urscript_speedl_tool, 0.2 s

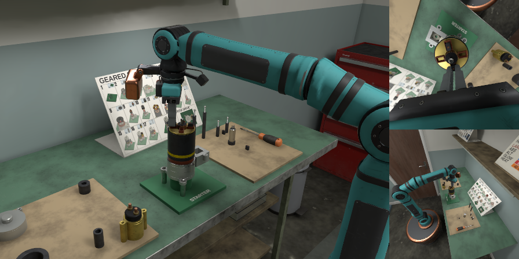R -49 421 922, 0 100 -1, -3 -1 -100, 7. Base. Camera 654, 2 44 90, 100 -4 0

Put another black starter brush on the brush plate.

speedl(in_tool([-0.003, 0.002, 0.002, 0.00, 0.00, 0.00]), a=5)
rq_move(205)
set_base([0.000, 0.000, 0.00])
